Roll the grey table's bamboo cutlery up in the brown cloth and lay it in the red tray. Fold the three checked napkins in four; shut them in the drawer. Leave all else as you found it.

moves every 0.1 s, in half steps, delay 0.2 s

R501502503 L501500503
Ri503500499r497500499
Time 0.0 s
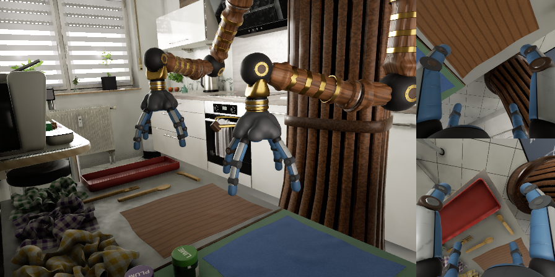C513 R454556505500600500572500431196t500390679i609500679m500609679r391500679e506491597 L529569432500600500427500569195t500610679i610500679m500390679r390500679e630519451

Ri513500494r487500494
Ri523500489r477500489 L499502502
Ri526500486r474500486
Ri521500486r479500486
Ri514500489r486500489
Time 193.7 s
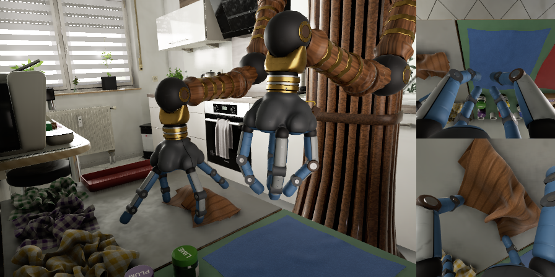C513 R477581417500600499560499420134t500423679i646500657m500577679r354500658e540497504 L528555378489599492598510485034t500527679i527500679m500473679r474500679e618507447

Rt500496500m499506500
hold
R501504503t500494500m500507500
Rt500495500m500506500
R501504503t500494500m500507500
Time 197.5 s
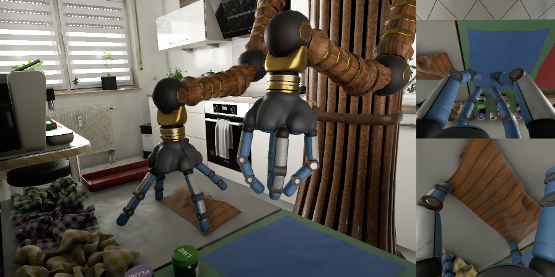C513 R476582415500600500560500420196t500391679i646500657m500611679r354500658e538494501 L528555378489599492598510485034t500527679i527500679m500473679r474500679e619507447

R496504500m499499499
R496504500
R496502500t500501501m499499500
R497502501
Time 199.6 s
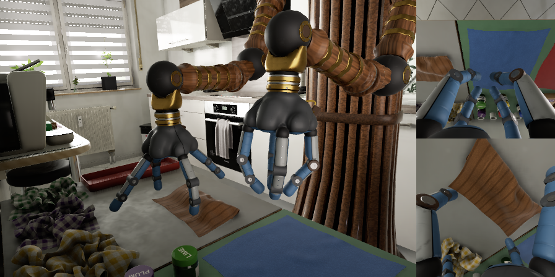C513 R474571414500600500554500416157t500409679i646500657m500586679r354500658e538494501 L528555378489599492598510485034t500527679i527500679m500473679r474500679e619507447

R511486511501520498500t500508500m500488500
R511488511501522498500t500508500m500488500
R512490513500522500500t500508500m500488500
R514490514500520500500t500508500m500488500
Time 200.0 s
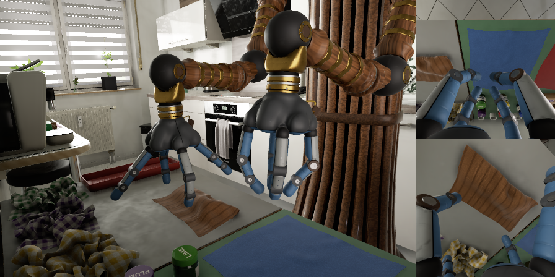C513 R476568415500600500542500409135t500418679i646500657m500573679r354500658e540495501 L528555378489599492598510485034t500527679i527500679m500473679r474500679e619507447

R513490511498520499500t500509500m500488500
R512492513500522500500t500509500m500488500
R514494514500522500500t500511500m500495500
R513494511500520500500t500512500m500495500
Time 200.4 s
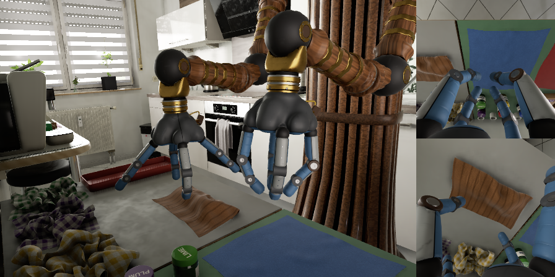C513 R479566417500600499526499403110t500429679i646500657m500558679r354500658e543497503 L528555378489599492598510485034t500527679i527500679m500473679r474500679e619507447

R512496513501520498500t500512500
R512498513501522498500t500503500m500498500
R511498511500522500500t500503499i498500502m500493498r502500501
R511498511500520500500t500503500i500500501m500499500r500499500
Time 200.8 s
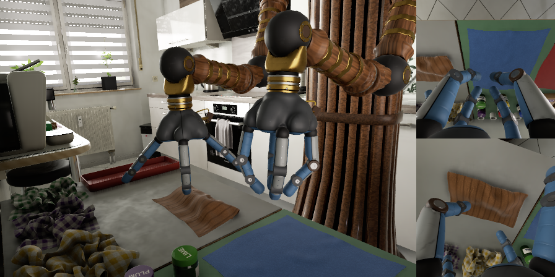C513 R482564420500600500509500400089t500443679i646500657m500552679r354500658e546500505 L528555378489599492598510485034t500527679i527500679m500473679r474500679e619507447

R509500510500520500500t500505500m500501500
R509500510500520500500
R509502510500520500500t500502500
R509502510500522500500i501500499
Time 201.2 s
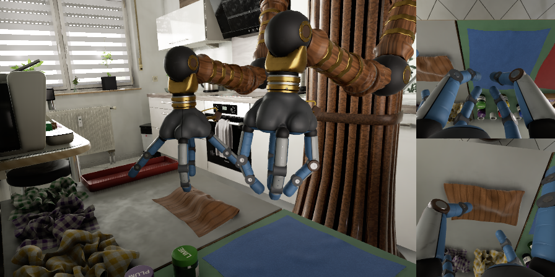C513 R484564421500600500493500400084t500447679i645500658m500550679r354500658e548501507 L528555378489599492598510485034t500527679i527500679m500473679r474500679e619507447

R507500509500522500500
R507500509500520500500
R507502509500520500500i502500498
R507502509500522500500
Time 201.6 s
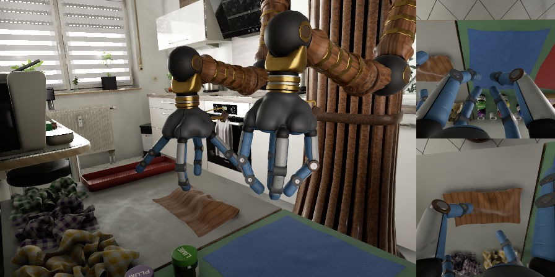C513 R486564423499600500474500403084t500448679i644500659m500551679r354500658e551503508 L528555378489599492598510485034t500527679i527500679m500473679r474500679e619507447

R507502509500522500500
R507502509500520500500
R507502509500520500500
R508504507498522499500
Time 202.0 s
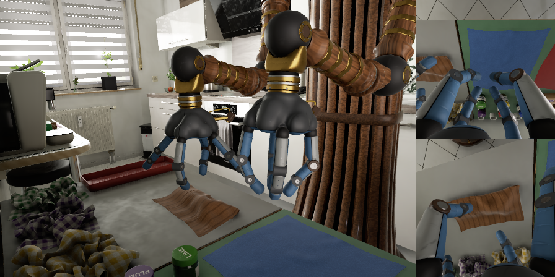C513 R487564424499600500460500408084t500448679i644500659m500551679r354500658e552503509 L528555378489599492598510485034t500527679i527500679m500473679r474500679e619507447

R508504507498522499500
R505504509500520500500
R505504509500520500500e501486475
R506506507500520500500e501486475
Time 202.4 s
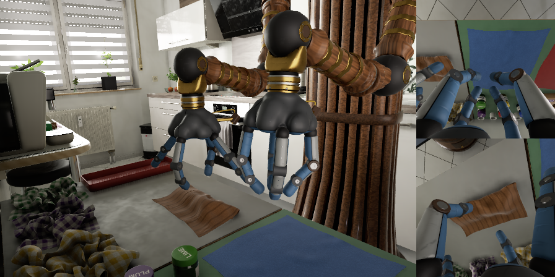C513 R488565425499600500444499417084t500448679i644500659m500551679r354500658e554505510 L528555378489599492598510485034t500527679i527500679m500473679r474500679e619507447

R507506505500520500500
R505506509500522500500
R505506509500522500500
R505508509500520500500
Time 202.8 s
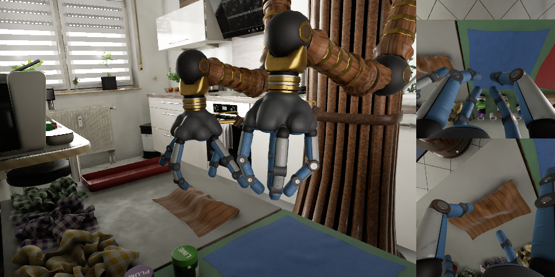C513 R489566426499600500433499426084t500448679i644500659m500551679r354500658e556505510 L528555378489599492598510485034t500527679i527500679m500473679r474500679e619507447

R504508506500518500500
R502506505500514500500
R502504505500510500500
hold
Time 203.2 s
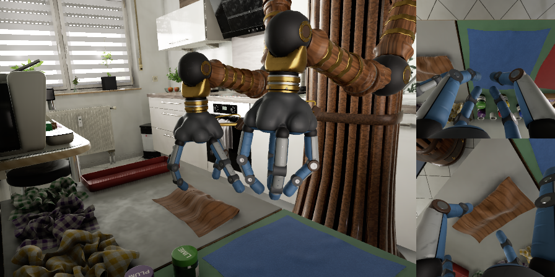C513 R490567427499600500421499438084t500448679i644500659m500551679r354500658e558505510 L528555378489599492598510485034t500527679i527500679m500473679r474500679e619507447

R503502503
hold
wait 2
R500504504t500505500i502500498m500496500
R500508506498502499500
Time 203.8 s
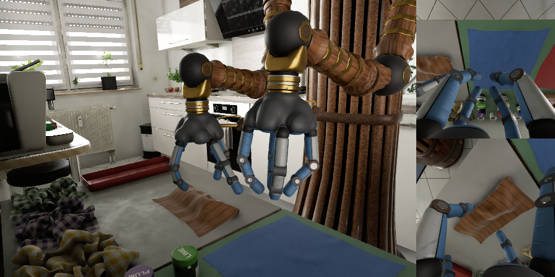C513 R491568427499600500420499440084t500448679i644500659m500551679r354500658e558506511 L528555378489599492598510485034t500527679i527500679m500473679r474500679e619507447

R500512506t500505500m500496500
R500516506t500501500m500499500
R499520508t500503499i502500498m500495499r501500501
R499522508t500502500i503500497m500499500r500501500
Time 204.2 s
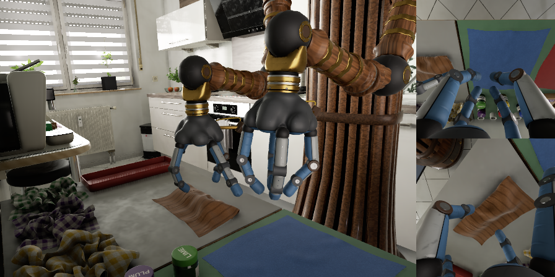C513 R491570428500600499420499440075t500453679i643500660m500547679r354500658e558506511 L528555378489599492598510485034t500527679i527500679m500473679r474500679e619507447

R500522506501500498500t500502500i503500498m500497500
R500522504t500505499i500500499m500492498r503500502
R500524504t500501500i503500497m500499500r500500499
R500524504t500499501
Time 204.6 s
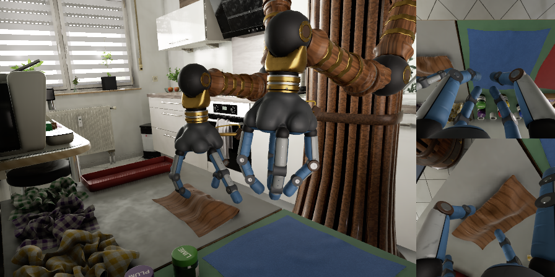C513 R490574428500600500420500440070t500456678i644500660m500545678r355500658e558506512 L528555378489599492598510485034t500527679i527500679m500473679r474500679e619507447

R500520504r497500498
R501516503m500502501
R501512503
R499510502
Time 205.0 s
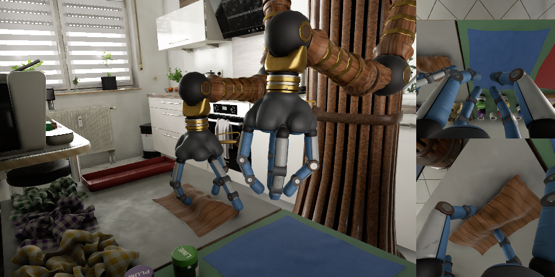C513 R490580429500600500420500440069t500456679i646500657m500544678r353500657e557506512 L528555378489599492598510485034t500527679i527500679m500473679r474500679e619507447

hold
hold
R500500504
hold
